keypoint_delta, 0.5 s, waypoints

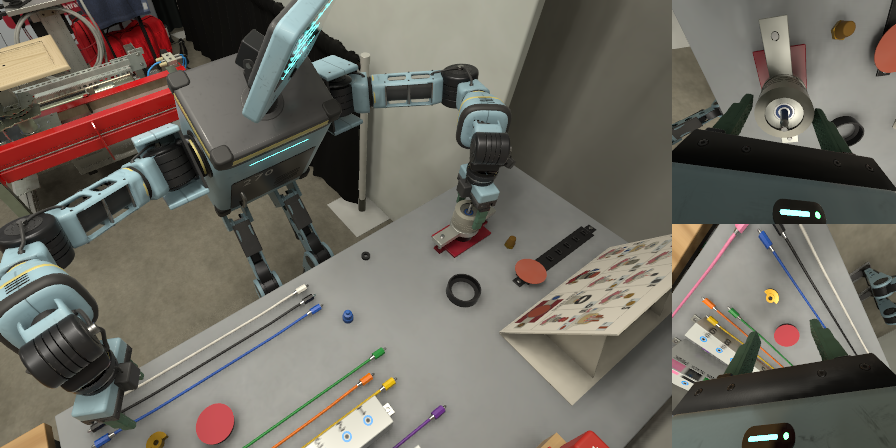R -374 702 209, 0 100 0, -15 0 99, 70. L 316 785 688, 0 100 0, 24 0 -97, 82. Base. Camera 884, -3 77 64, 100 4 0

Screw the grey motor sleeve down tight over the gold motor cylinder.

R500500500 L500500499575501578424501425 B500500500
